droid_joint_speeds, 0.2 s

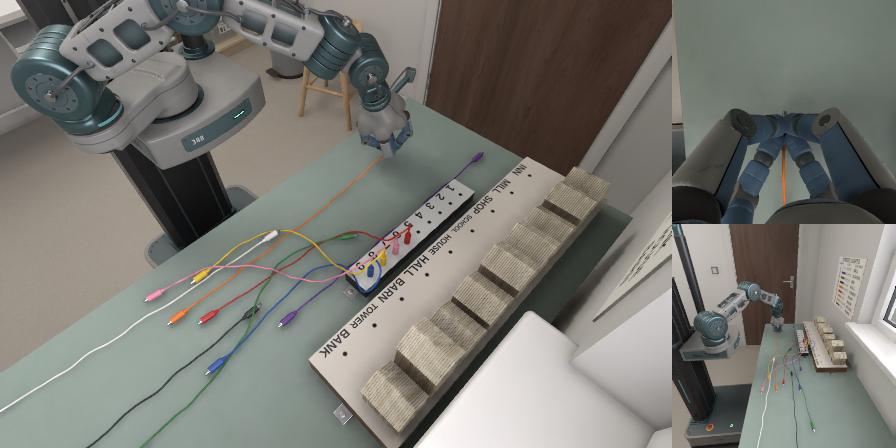R joints 70 -116 57 70 -16 36 107, 447 299 785, 3 34 -94, 65 -72 -24, 3, tips 0 -8 157, 10 0 158, 0 14 157, -13 0 157. Torso joints 553. Camera 841 -270 1404, -43 41 -80, 74 68 -5

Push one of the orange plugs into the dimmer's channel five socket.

[0.13, -0.11, 0.02, -0.16, -0.04, 0.14, 0.03, 1.00, 0.000, 0.006, -0.006, -0.010, 0.000, -0.010, 0.000, -0.010, -0.005, 0.010, 0.000, -0.005, 0.004]
